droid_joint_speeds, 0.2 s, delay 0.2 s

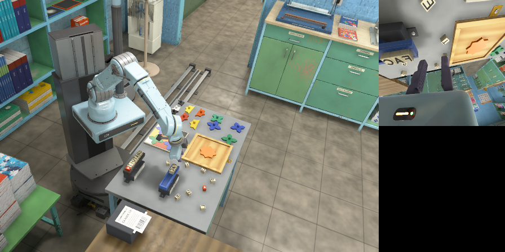R joints 4 38 10 84 -2 60 -59, 655 78 106, 11 30 -95, -62 76 17, 30. Torso joints 418. Base. Camera 1369 -629 1140, -53 54 -65, 64 76 11

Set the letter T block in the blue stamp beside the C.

[-0.02, 0.19, 0.15, 0.13, 0.00, -0.48, -0.28, 0.59, 0.001, 0.000, 0.000, 0.00]
